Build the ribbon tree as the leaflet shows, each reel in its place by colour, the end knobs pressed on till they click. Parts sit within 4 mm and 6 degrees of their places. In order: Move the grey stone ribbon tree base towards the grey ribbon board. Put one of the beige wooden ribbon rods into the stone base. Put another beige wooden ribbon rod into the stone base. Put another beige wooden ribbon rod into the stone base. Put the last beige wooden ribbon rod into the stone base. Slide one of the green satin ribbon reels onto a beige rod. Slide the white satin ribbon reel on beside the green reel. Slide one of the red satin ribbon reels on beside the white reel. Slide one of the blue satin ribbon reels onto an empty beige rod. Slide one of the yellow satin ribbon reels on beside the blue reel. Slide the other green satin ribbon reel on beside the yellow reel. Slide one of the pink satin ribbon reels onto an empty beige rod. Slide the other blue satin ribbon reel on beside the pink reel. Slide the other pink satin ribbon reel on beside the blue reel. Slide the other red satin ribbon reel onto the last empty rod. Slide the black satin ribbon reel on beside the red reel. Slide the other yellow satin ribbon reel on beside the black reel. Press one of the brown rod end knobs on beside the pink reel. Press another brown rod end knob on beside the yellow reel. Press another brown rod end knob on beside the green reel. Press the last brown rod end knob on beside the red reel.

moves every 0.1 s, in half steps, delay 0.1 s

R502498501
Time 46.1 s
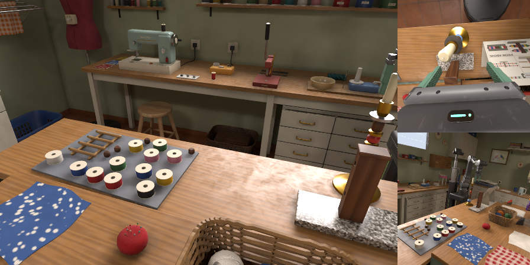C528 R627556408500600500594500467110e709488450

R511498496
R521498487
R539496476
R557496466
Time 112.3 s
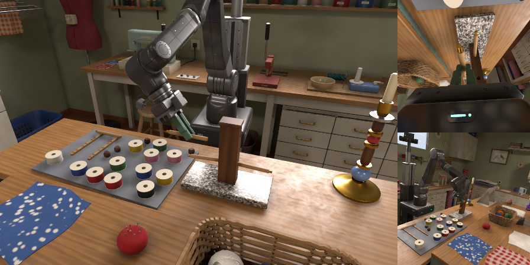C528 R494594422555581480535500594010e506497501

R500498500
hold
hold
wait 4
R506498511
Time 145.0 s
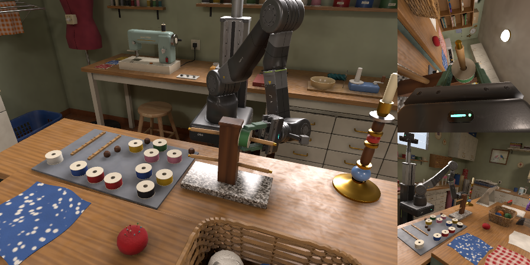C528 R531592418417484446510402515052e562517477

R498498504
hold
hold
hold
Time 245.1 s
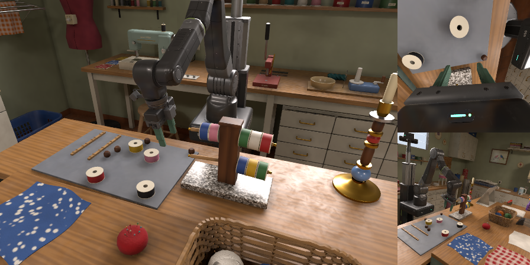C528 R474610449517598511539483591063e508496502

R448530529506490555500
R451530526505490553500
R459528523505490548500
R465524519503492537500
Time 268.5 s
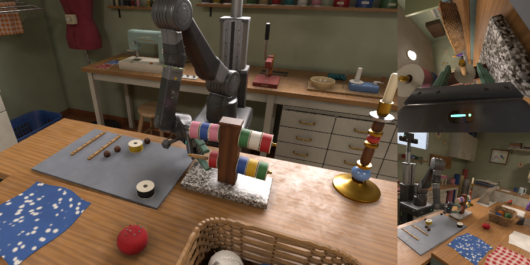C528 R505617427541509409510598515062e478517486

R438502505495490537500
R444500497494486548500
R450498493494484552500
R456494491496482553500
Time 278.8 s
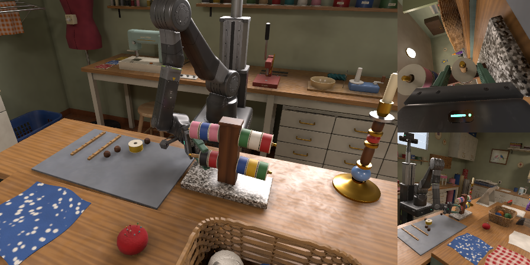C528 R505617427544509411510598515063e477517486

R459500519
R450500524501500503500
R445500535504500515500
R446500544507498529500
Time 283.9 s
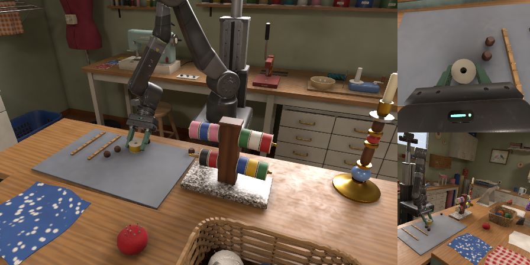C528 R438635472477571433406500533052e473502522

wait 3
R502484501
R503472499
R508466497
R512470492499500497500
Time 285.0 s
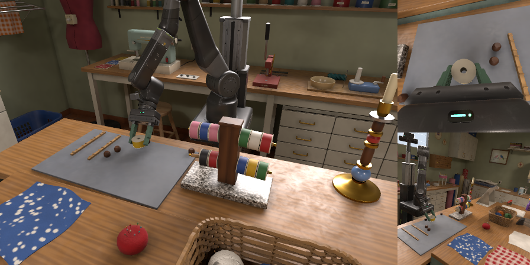C528 R443628468482571432406509533052e482497522

R557490466488504449500
R558488467486504448500
R560486470484504447500
R560484470485506445500
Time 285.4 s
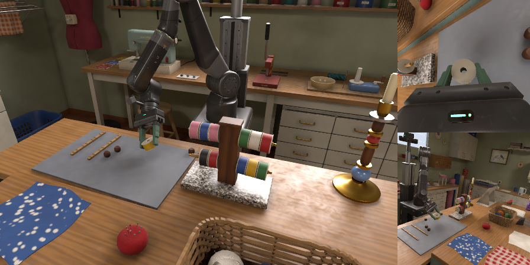C528 R456626460508565425419548534052e481498519

R559480471487506446500
R558476473486504448500
R559472476484504447500
R556470477485504445500
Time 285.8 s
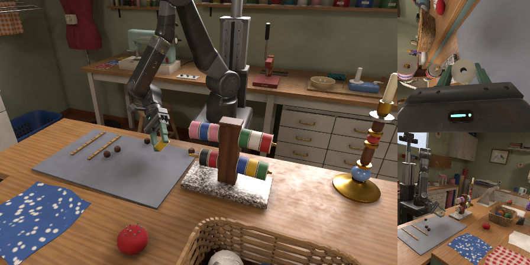C528 R468621454528550418446579530052e477501516

R554466478485504445500
R554464478486504448500
R549464478487506450500
R545466478485504454500
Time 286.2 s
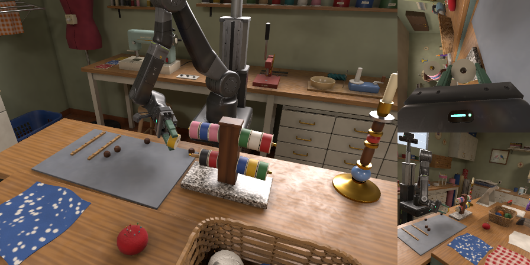C528 R479614449540527413483596522052e473505512

R538468480488504462500
R532474482492502473500
R525480487496502485500
R517488490497500492500
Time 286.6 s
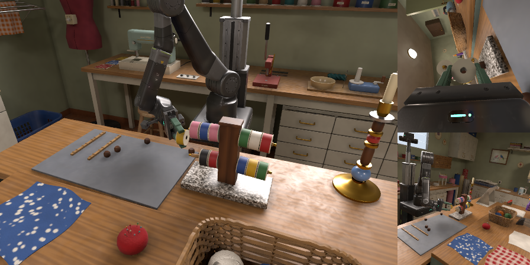C528 R487608444543510410508598515052e471508507

R511494494
hold
hold
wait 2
R499508493500502500500
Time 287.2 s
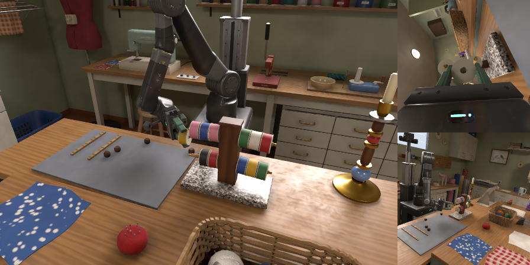C528 R488607443543509410510598514052e472509506

R497520483
R495532472500502500500
R493540466499504502500
R497538468501504503500
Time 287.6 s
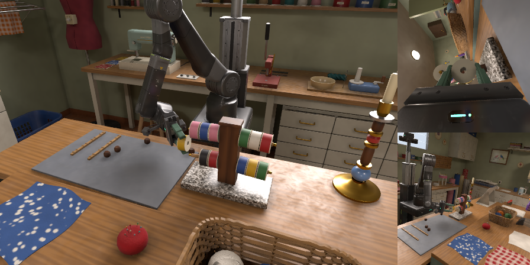C528 R487612439542509410511598514052e469512502

R501530472
R513516482
R518504488
R520498494
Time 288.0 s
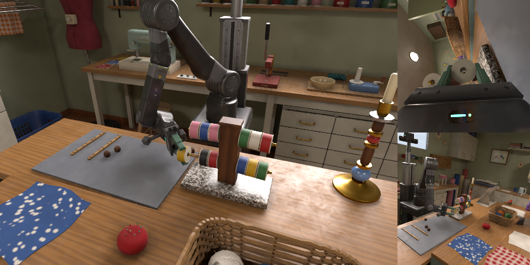C528 R488618433540509409510598515052e467518495

R519496496
R519498496
R519498496
R526498492
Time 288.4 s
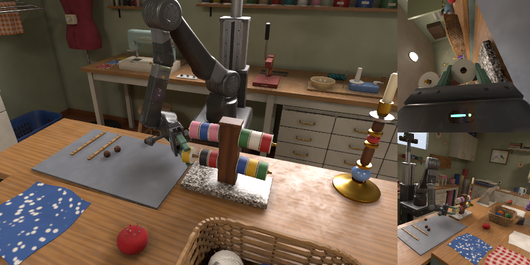C528 R492618432540509409510598515052e469518493

R531496490
R526496490500498500500
R518498493
R510498498
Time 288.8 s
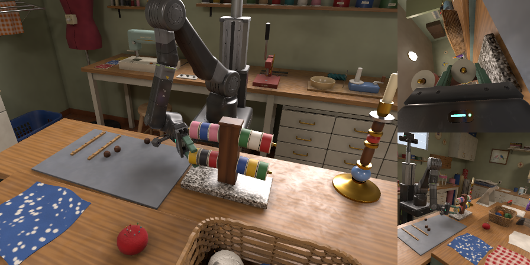C528 R497617429541510409510598515052e472518490

R506498501498500499511
hold
R502498501500500500500
R502498501
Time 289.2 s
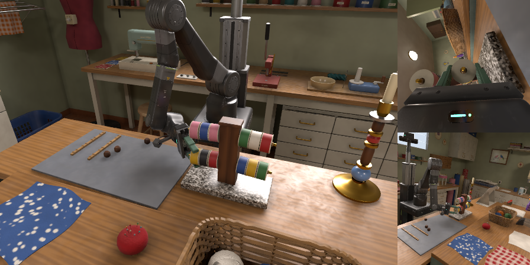C528 R498617429541509409510598514052e473518489

hold
hold
hold
hold
R490500507
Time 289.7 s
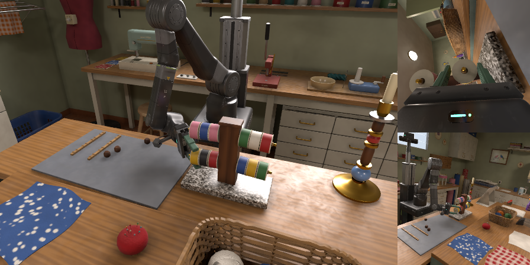C528 R498617429541509409510598515063e473518489

R475500513
R457500518
R446502522501500503500
R434506525504498515500
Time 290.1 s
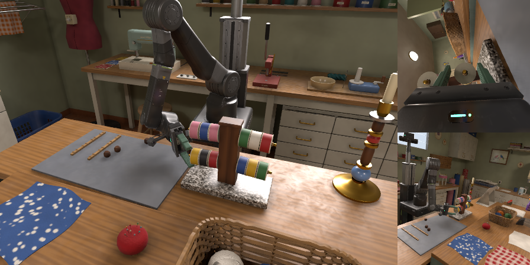C528 R493618431541509409510598514063e470518492

R427508527509496530472
R425510526512496542500
R425510526513496550500
R425508526513494554500
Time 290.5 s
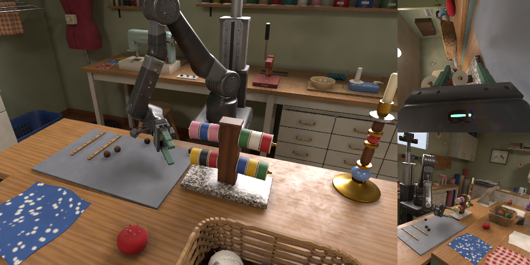C528 R477620437540522411491598520063e467514501

R426508528515494555500
R426506528515496555500
R425504530513496554500
R425504530516494553500
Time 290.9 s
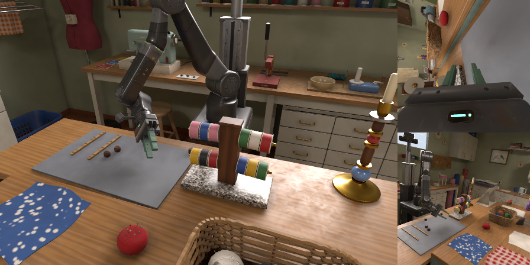C528 R459622443529547417449581529035e472507509

R423502531516496553500
R423502531515496555500
R424502532513494554500
R423502529513494554500
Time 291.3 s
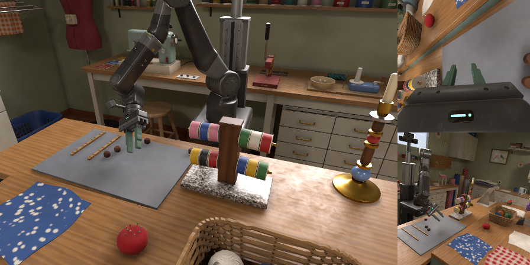C528 R444622449512562423425557533035e476502515

R423500529515496555500
R426500528514496552500
R431502526513496545500
R439502523509498535500
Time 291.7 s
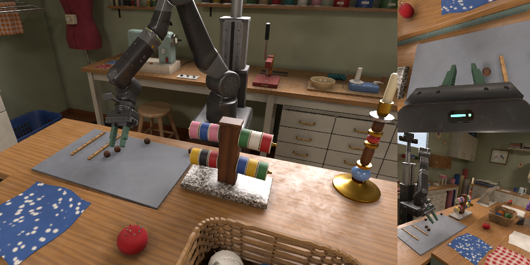C528 R425623457487570430407516533035e478501517

R451500517506498525500
R466500513
R481502509502500505500
R492502503
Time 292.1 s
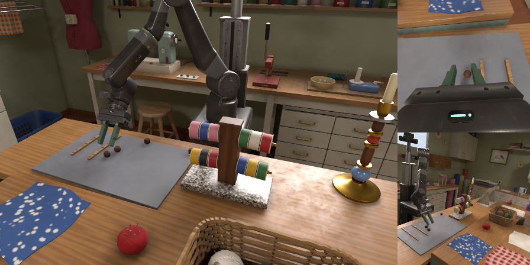C528 R415623460478571433405501532035e475502518

R497500501
hold
hold
hold
R502510501
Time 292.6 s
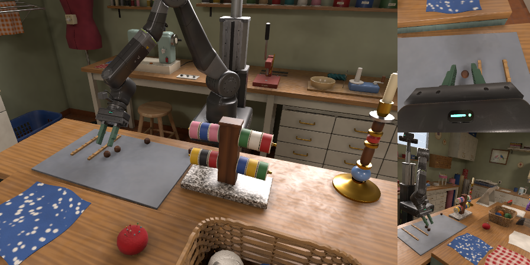C528 R414624460477571433405500532035e474502518

R500526500
R497540501
R500544500
R502536501
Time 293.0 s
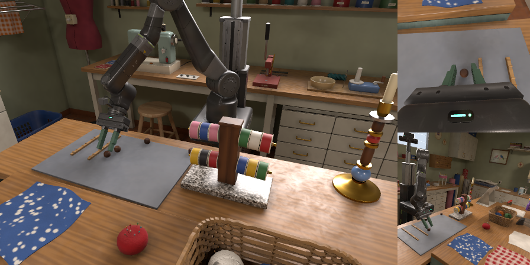C528 R414629460477571433405500532035e470505517

R504522502
R504510502
hold
R502498501
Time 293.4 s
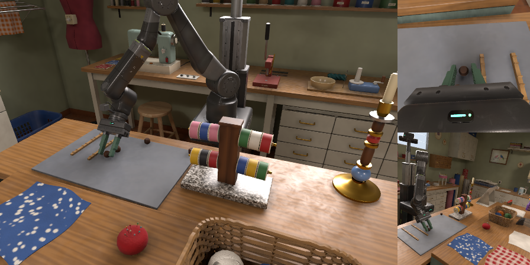C528 R414635460477571433405500532035e466508515

R502498501500500500465
hold
R502500501
hold
hold
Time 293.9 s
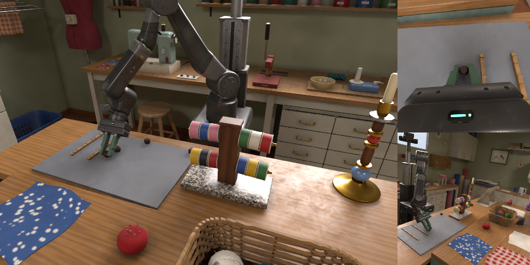C528 R414635460477571433405500532023e466508515

hold
R502484501
R502470501
R507464499
R515466496498500499500
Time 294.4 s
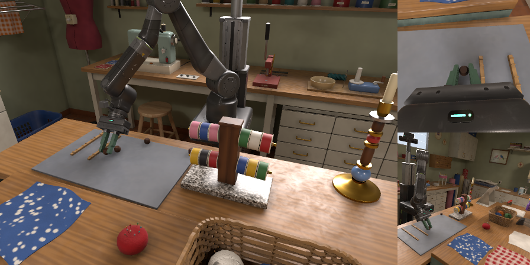C528 R414632460477571433405500532023e468507516

R531472490497500492500
R551480483495500482500
R570480476490500469500
R578476473485500456500
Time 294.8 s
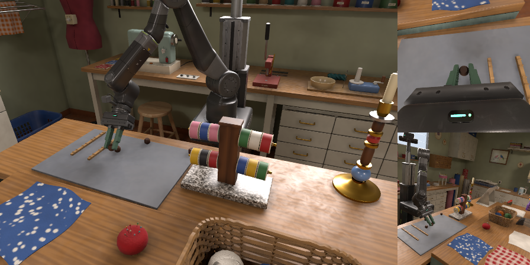C528 R420626458481570432406507533023e474503517

R580470472482500448500
R583464471480500447500
R583460471480500447500
R583458471481500445500
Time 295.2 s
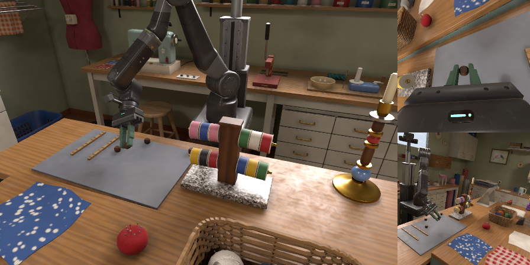C528 R439619451507562422417547529023e477501517

R579456470479500445500
R577454469479500445500
R577454469481500445500
R576454468481500445500
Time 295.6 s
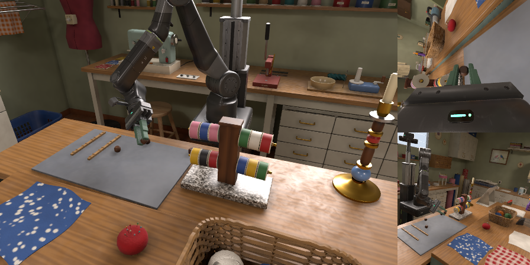C528 R455610444528543414443580521023e477501516

R574454467478500446500
R572454466478500446500
R569456467480500447500
R565462468482500452500
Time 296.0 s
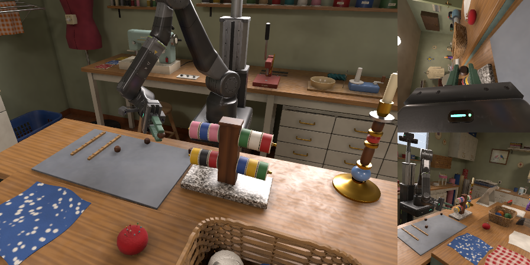C528 R471601437540516410479597508023e476503512

R557468471486500463500
R550474476490500474500
R537484486493500486500
R524490491
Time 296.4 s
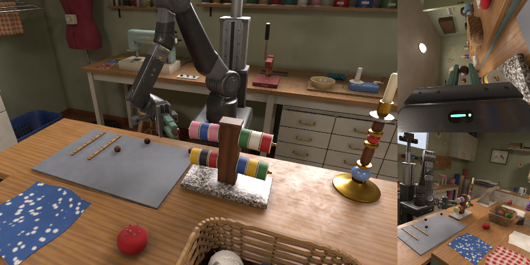C528 R482595431541498409504600499023e477506506

hold
R507498499500500500500
hold
hold
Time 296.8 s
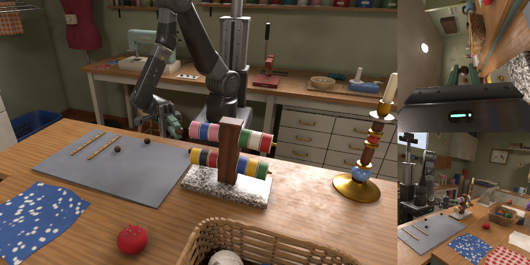C528 R484594430541496409504600498023e478506504

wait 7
R493498506500504500500
R484500511500506500500
R484500512500506500500
R490500509
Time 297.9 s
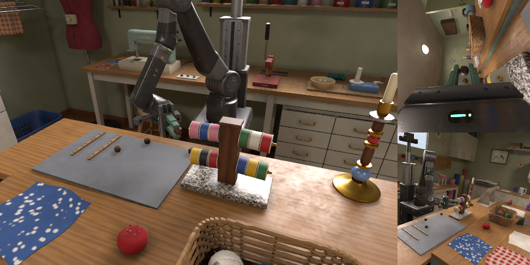C528 R482594431539496408504600498023e477506505

R496498505500502500500
hold
hold
hold
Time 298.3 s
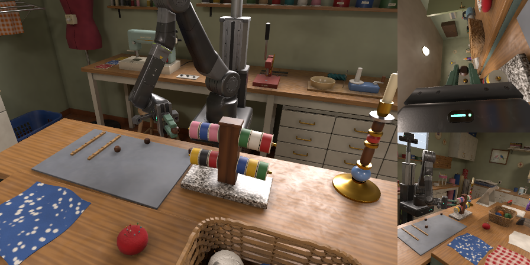C528 R481594432538496407505600498023e476506506

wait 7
R506498511500502500500
R513498521
R519498522
R523498517
R521498507
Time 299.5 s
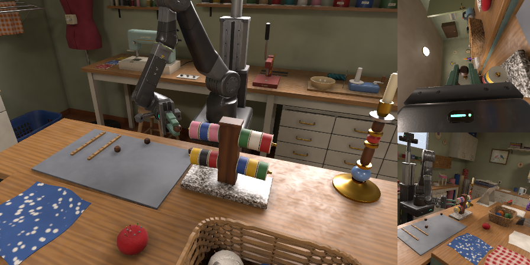C528 R483594435537496407505600498023e477505508

R518498499
R513498495
R510498498
R507498499
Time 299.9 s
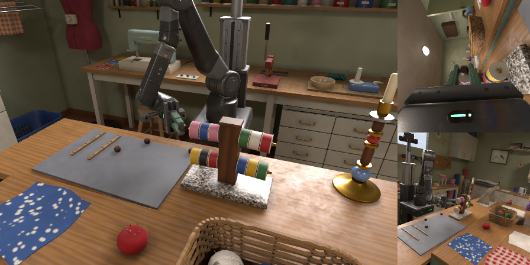C528 R486594435537496407505600498023e478504507

hold
R502498501
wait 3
R504498500
R508498497
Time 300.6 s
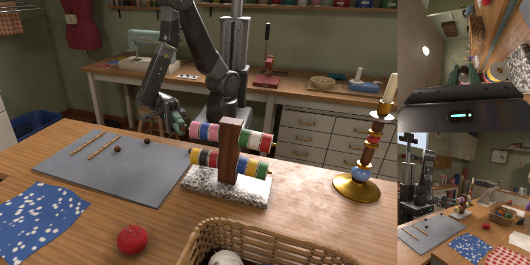C528 R487594435537496407505600498023e479504507

R509498495500498500500
R506500496
R505500498500498500500
hold
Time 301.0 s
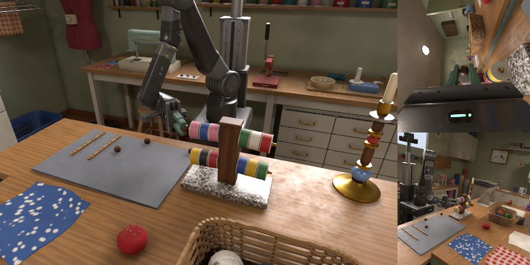C528 R488594434538496407505600498023e479504506

R502498501
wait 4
R504498502
hold
hold
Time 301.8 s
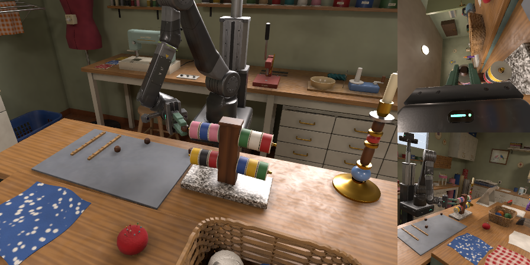C528 R488593434538496408505600498023e480504506

hold
R504500500
hold
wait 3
R504498500500496500500
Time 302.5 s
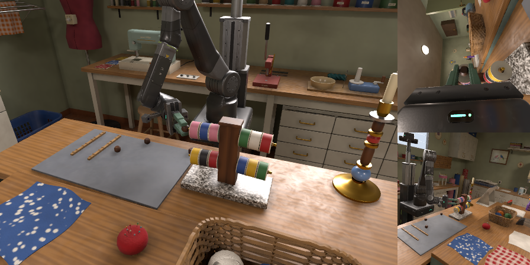C528 R488594434538496408505600498023e480504506

R507498499500494500500
R507498499
R507496499
R507496499
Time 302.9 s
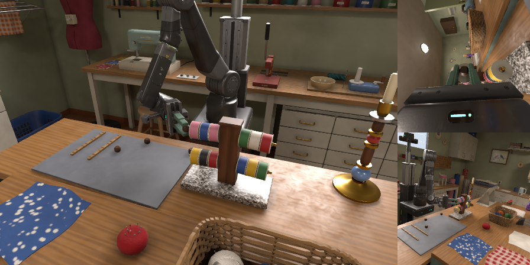C528 R489594433540497409505600498023e480504506

hold
hold
hold
R504500502
R507500499
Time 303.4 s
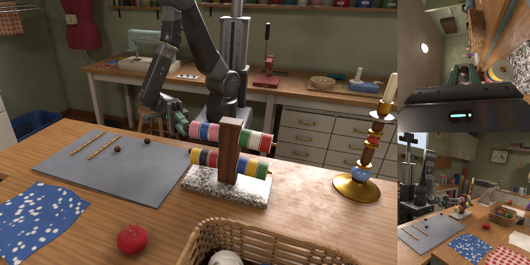C528 R490593433540497409505600498023e480504506

R509498500
R511498500
R509498500
hold
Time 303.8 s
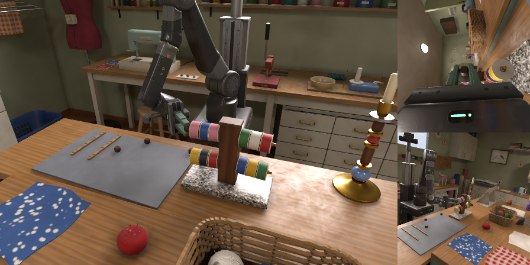C528 R491593433540497408505600498023e481504505

hold
R504498502500500500500
hold
hold
R504500500
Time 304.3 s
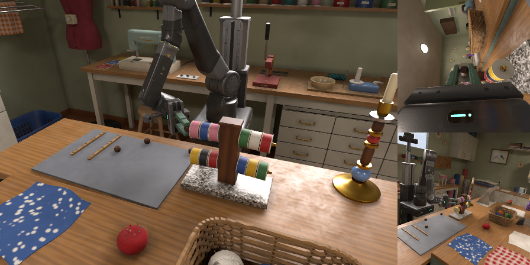C528 R491593433540497408504600499023e481503506

R502498501500500500500
hold
R504498502
hold
R502498501500500500500
hold
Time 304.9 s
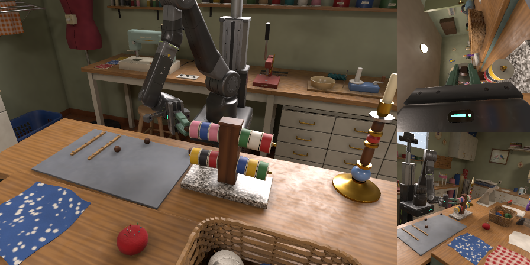C528 R491593433540497408504600499023e481503506

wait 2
R502500501500500500510
hold
R502498501
hold
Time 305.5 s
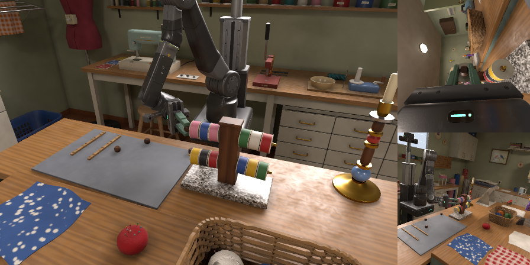C528 R491593433540498408504600499023e481503506

hold
R491500505498500499500
R479500508
R460502515
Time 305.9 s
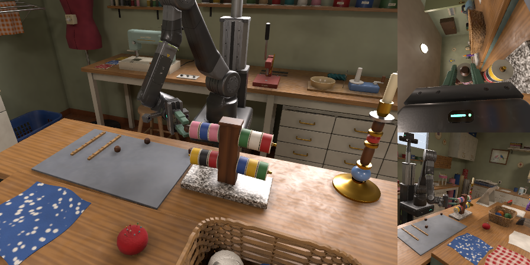C528 R489593434540497408504600499033e481503506

R444504523502498505500
R432514529507498523500
R427522531513500541503
R429528532517500549500
